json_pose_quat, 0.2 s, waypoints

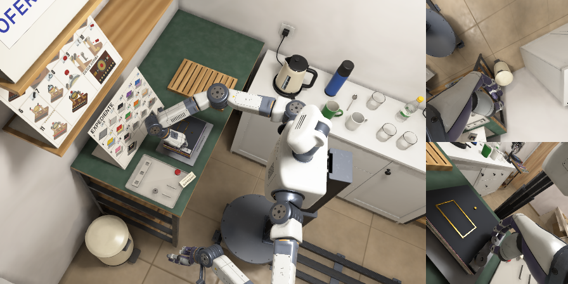R 555 -140 89, -4 2 -100, -99 -10 3, 15, tips 15 31 124, 24 62 125, 6 61 125, -10 40 61, -21 40 55. L 463 403 160, 95 -3 -31, 31 1 95, 10, tips 15 -34 124, 24 -59 125, 7 -60 125, -10 -40 66, -21 -39 59. Camera 398 645 1703, -1 -46 -89, -98 -17 10
{"right": {"position": [0.555, -0.140, 0.089], "rotation": [0.005, 0.740, -0.673, -0.019], "gripper": 0.015, "thumb": [0.015, 0.031, 0.124], "index": [0.024, 0.062, 0.125], "middle": [0.006, 0.061, 0.125], "ring": [-0.010, 0.040, 0.061], "little": [-0.021, 0.040, 0.055]}, "left": {"position": [0.463, 0.403, 0.160], "rotation": [0.426, 0.574, 0.570, 0.406], "gripper": 0.010, "thumb": [0.015, -0.034, 0.124], "index": [0.024, -0.059, 0.125], "middle": [0.007, -0.060, 0.125], "ring": [-0.010, -0.040, 0.066], "little": [-0.021, -0.039, 0.059]}}

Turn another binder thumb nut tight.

{"right": {"position": [0.553, -0.141, 0.087], "rotation": [0.002, 0.622, -0.782, -0.018], "gripper": 0.001, "thumb": [0.016, 0.048, 0.118], "index": [0.022, 0.054, 0.122], "middle": [0.006, 0.051, 0.121], "ring": [-0.010, 0.040, 0.059], "little": [-0.021, 0.040, 0.052]}, "left": {"position": [0.463, 0.402, 0.160], "middle": [0.006, -0.060, 0.125], "ring": [-0.010, -0.040, 0.064]}}
